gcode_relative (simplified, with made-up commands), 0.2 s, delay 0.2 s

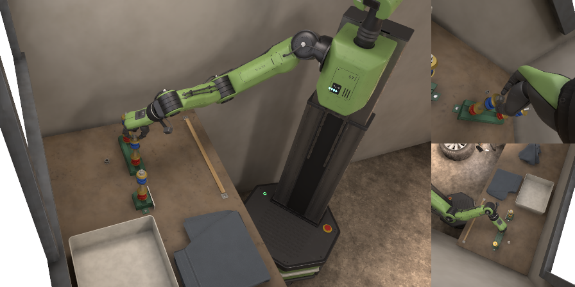R 541 -544 978, -14 -18 -97, 59 -80 7, 13, tips 15 27 125, 15 67 125, 7 43 74, -10 41 66. Base. Camera 1356 154 2109, -62 -29 -73, -53 84 11

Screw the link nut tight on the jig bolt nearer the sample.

G91 G1 X0.0 Y0.1 Z0.0 A-3.3 B2.6 C6.5 S13.5
